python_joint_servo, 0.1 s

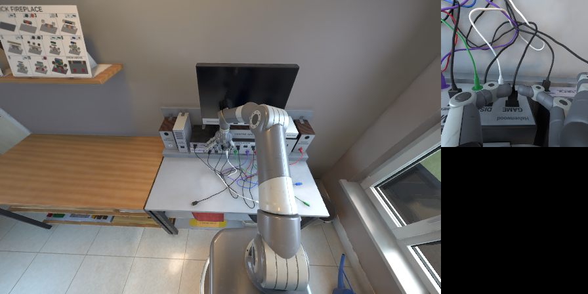R joints 6 58 24 74 -38 64 -85, 711 110 136, -5 6 -100, 6 100 6, 10, tips 0 -17 157, 30 121 160, 0 16 160, -30 120 161. Torso joints 812. Base. Camera 19 154 921, 68 -3 -74, -4 -100 0
arm.servo_j([0.109, 1.005, 0.420, 1.288, -0.657, 1.126, -1.475])
arm.gripper.move(0.010)
arm.move_thumb(0.000, -0.017, 0.157)
arm.move_index(0.030, 0.121, 0.160)
arm.move_middle(0.000, 0.016, 0.160)
arm.move_ring(-0.030, 0.120, 0.161)
torso.move(0.812)
base.move(0.000, 0.000, 0.000)

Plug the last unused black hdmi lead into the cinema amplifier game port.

arm.servo_j([0.117, 0.985, 0.424, 1.305, -0.653, 1.133, -1.480])
arm.gripper.move(0.016)
arm.move_thumb(0.000, -0.022, 0.158)
arm.move_index(0.030, 0.124, 0.158)
arm.move_middle(0.000, 0.017, 0.160)
arm.move_ring(-0.030, 0.131, 0.151)
